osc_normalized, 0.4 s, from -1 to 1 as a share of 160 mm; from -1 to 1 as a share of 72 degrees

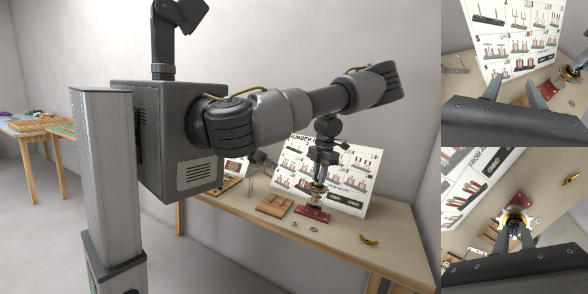R 577 -243 159, 0 -1 -100, -36 -93 0, 22. L 575 -24 160, 76 -42 -49, -48 -88 0, 50. Base. Camera -235 -571 488, 64 72 -27, 76 -65 5

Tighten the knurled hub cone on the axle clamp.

[0.002, -0.001, 0.000, 0.004, -0.007, -0.662, 0.77, 0.000, 0.000, 0.000, 0.000, 0.000, 0.000, 0.09, 0.000, 0.000, 0.000]
